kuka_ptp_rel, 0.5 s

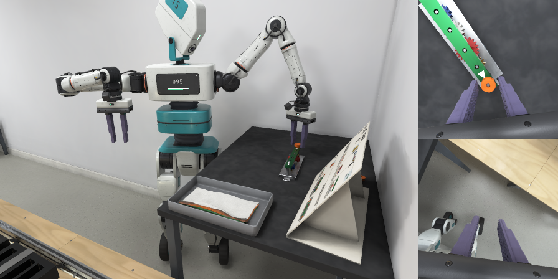R joints 94 51 -80 120 98 -100 67, 382 -204 183, 0 -1 -100, 4 -100 1, 40. L joints -1 142 -73 120 -21 25 76, 135 569 78, 0 0 -100, -73 -68 0, 42. Torso joints 393. Base. Camera 1315 287 538, -93 -12 -35, -11 99 -3

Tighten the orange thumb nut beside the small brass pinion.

R: PTP_REL {A1 0.08, A2 -0.03, A3 0.05, A4 -0.03, A5 0.10, A6 -0.08, A7 0.02}
L: PTP_REL {A1 -8.24, A2 2.28, A3 0.75, A4 0.20, A5 19.24, A6 -1.50, A7 29.44}
